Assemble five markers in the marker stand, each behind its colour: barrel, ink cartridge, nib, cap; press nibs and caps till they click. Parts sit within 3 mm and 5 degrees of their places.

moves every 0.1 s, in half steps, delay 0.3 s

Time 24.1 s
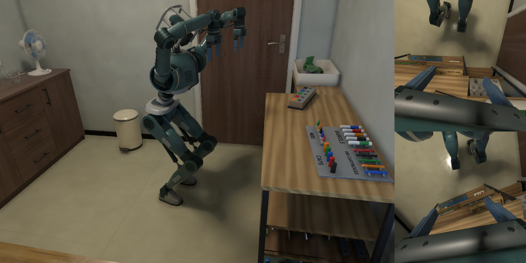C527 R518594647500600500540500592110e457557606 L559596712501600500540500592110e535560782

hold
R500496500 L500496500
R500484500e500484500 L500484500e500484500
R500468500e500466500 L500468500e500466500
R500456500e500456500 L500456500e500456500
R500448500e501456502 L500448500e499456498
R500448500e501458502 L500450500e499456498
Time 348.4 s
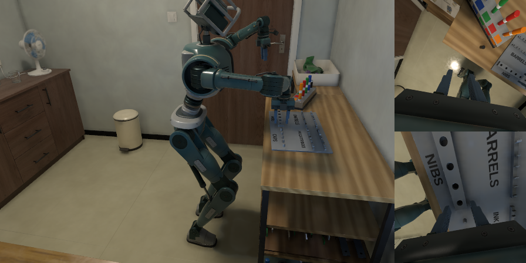C527 R599667587500600501598500482045e568593521 L596608690510600500512499401036e549588742

hold
hold
hold
R500504500500500500495
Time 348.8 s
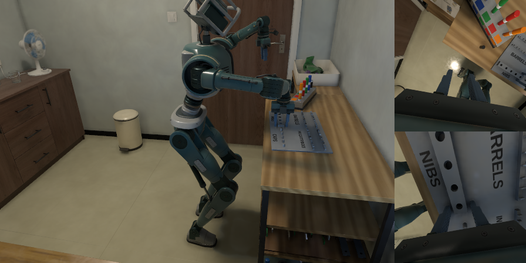C527 R599671587500600500598500482045e568595521 L595608690510600500512499401036e549588742

hold
R500504500500500500495
R500504500500500500495
R500504500500500500495
R500504500500500500495
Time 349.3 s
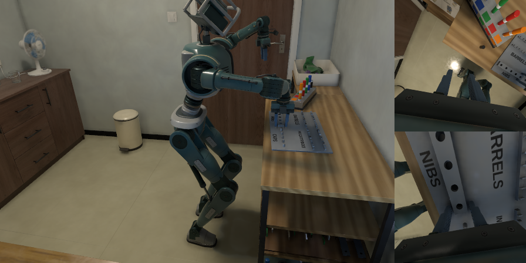C527 R599671587500600500598500482040e568595521 L595608690510600500512499401036e549588742

R500504500500500500495
hold
R500504500500500500495
hold
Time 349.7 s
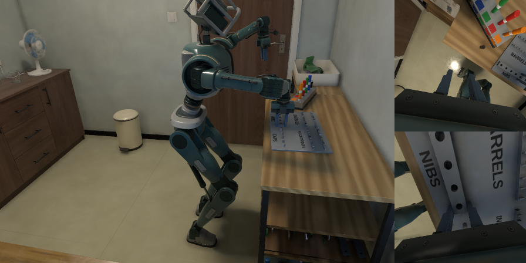C527 R599671587500600500598500482031e568595521 L595608690510600500512499401036e549588742

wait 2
R500500500
R500496500
R500492500
R500488500
R499484502
R501484503
R502488501
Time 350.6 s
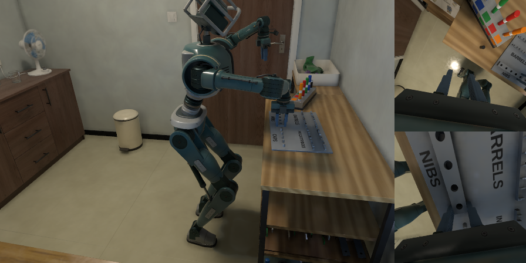C527 R599671587500600500598500482030e568595521 L596608690510600500512499401036e549588742

hold
R501490498
R503490499498500495500
R502492501
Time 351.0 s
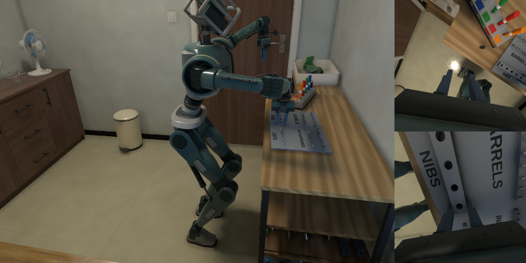C527 R599669587498600500598502482030e568594521 L596608690510600500512499401036e549588742

hold
R500496500500500496500
R500500500
R500504500
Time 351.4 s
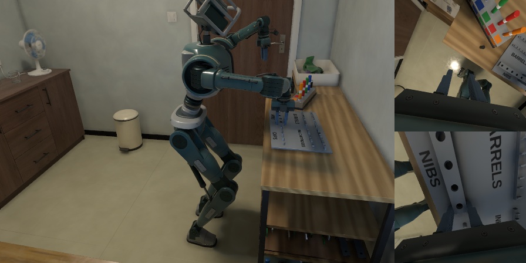C527 R599669587499600500598501482030e568594521 L596608690510600500512499401036e549588742

R500506500
R500508500
hold
hold
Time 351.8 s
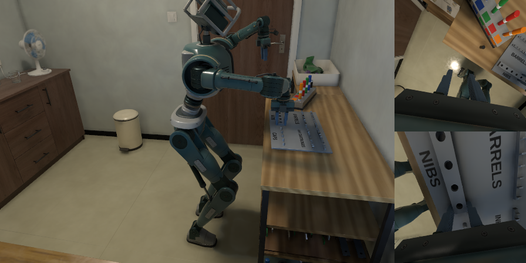C527 R599670587501600500598499482030e568594521 L596608690510600500512499401036e549588742

hold
R502502501501500503510
R502502501501500503508
hold
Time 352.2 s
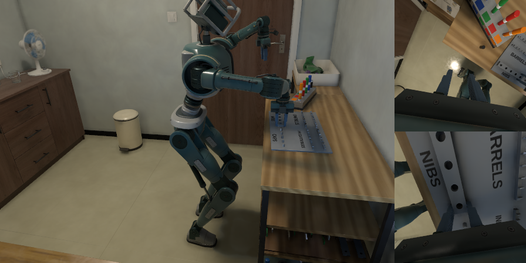C527 R599671587501600500598499482030e568595521 L596608690510600500512499401036e549588742

hold
hold
hold
R498502499
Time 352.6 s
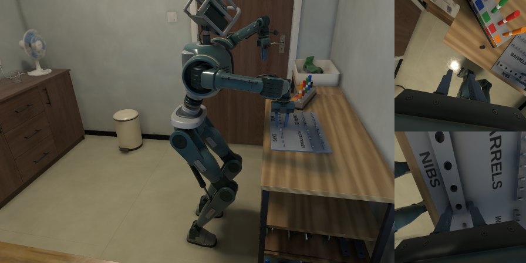C527 R599671587500600500598500482038e568595521 L596608690510600500512499401036e549588742

R498504499
hold
R501504498500500500462
hold
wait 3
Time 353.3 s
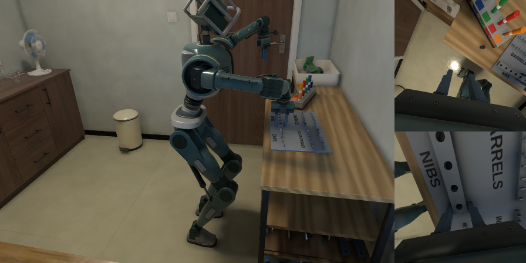C527 R599671587500600500598500482030e568595521 L595608690510600500512499401036e549588742

hold
R500500500499500502500
R500498500
R498494499500500504500
R497488501501500507500
R497482501501500512500
R496480500501500512500
R493478501501500513500
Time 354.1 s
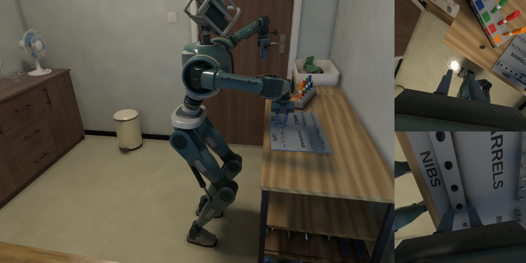C527 R599670587498600501598502482030e568595521 L596608690510600500512499401036e549588742

R493474501502500516500
R493470501503500517500
R493464501503500519500
R493462501504502520500
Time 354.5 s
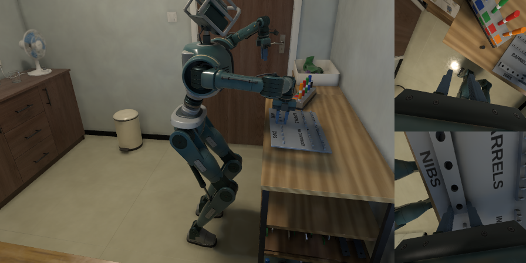C527 R598667587491600502598509482030e568594522 L596608690510600500512499401036e549588742

R493464501503502519500
R491462500504504520500
R490460498504508521500e503488503
R488460497505510522500e502490501
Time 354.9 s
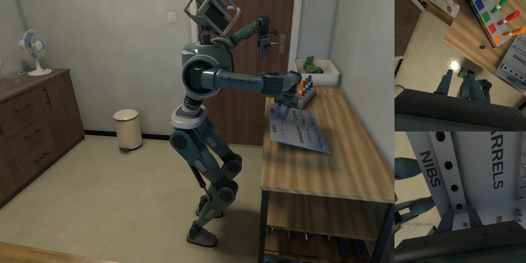C527 R597659587476597504595524482030e569593523 L596608690510600500512499401036e549588742

R487460494505512522500e498494495
R485460493505514522500e498498490
R485460493505516522500e496498489
R485460495507518523500e495500487
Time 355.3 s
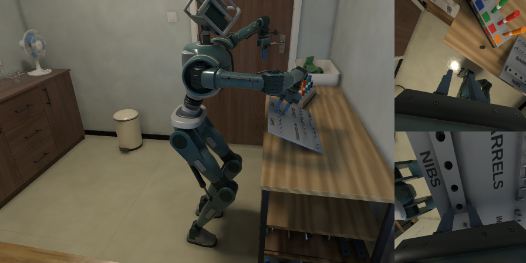C527 R595652587463592509590538479030e569591523 L596608690510600500512499401036e549588742

R484460493507518523500e492500483
R484464493508518521500e494500484
R485464495508516521500
R486466496508516521500
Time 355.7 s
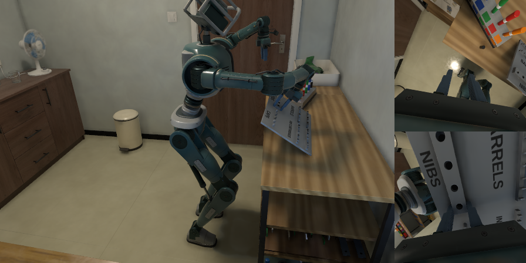C527 R592644586449584518579554472030e568591521 L596608690510600500512499401036e548588742

R488466497509514519500
R490466498509512519500
R490464498508510517500
R495464498505506513500
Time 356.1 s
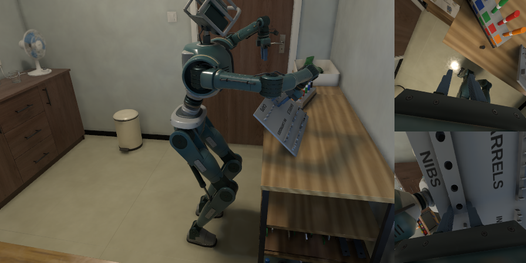C527 R588636584438572531564569468030e566592517 L596608690510600500512499401036e549588742

R496464498506502511500
R498466499505502509500
R497470501505502509500
R498472499
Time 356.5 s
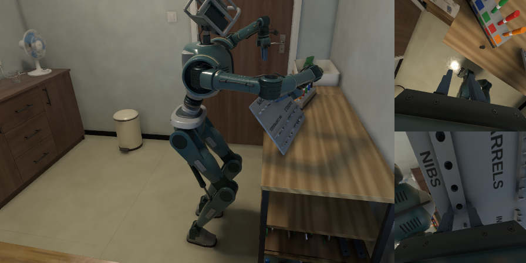C527 R587630584432563538554578468030e565593516 L596608690510600500512499401036e549588742

R498476499502500505500
R500478500
R500484500
R500488500
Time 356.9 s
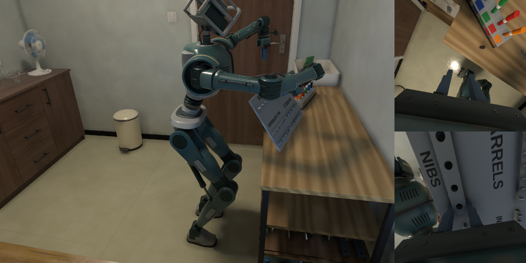C527 R586624584429557542549582471030e565592516 L596608690510600500512499401036e549588742

R500490500
hold
hold
hold
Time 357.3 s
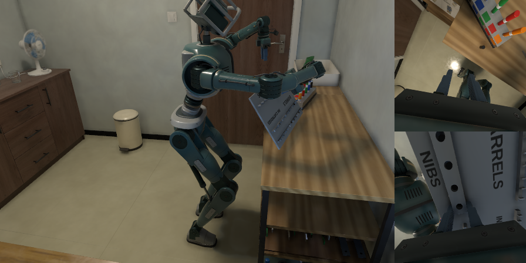C527 R586622584429556542548583471030e565592516 L596608690510600500512499401036e549588742

B497500501
B489501505
B476503509
B464505514
B453506518
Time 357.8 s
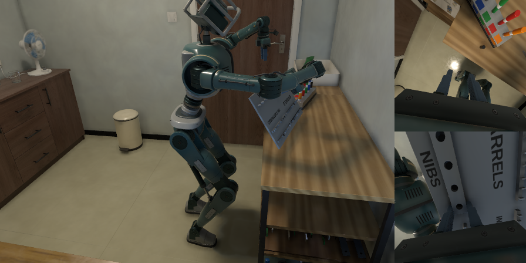C527 R586622584428556542548583471030e565592516 L595608690509600500512499401036e548588742

B445506522
B440506524
B437507525
B437507525
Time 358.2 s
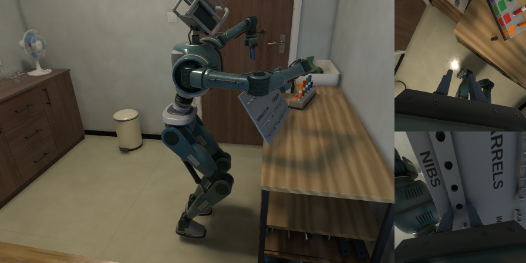C527 R568622596426556538550583474030e551592527 L572608702509600501517499402036e522588752

B439507524
B444506522
B451505519
B461504516
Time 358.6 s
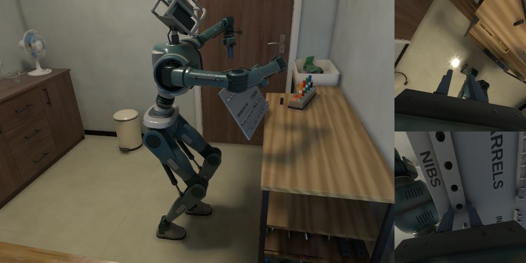C527 R546622609424556533551583478030e536592537 L543608715510600501524499403036e494588759

B473503512
B485502506
B495501503
B500502506
